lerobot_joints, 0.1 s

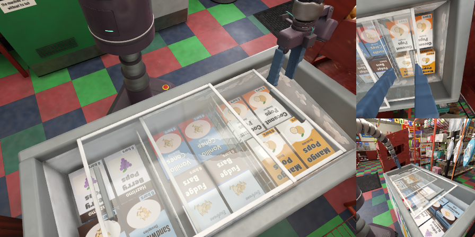R joints -72 27 -11 8 -9 19 53, 127 734 895, 17 19 -97, -71 70 1, 64. Torso joints 311. Camera 769 516 1540, -47 -15 -87, -30 95 0
{"j1.pos": -71.9, "j2.pos": 26.9, "j3.pos": -10.8, "j4.pos": 8.2, "j5.pos": -8.8, "j6.pos": 18.6, "j7.pos": 52.8, "grip.pos": 55, "t1.pos": 310.6}

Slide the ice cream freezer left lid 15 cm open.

{"j1.pos": -72.0, "j2.pos": 25.2, "j3.pos": -11.7, "j4.pos": 9.0, "j5.pos": -5.9, "j6.pos": 19.6, "j7.pos": 52.6, "grip.pos": 82, "t1.pos": 310.5}
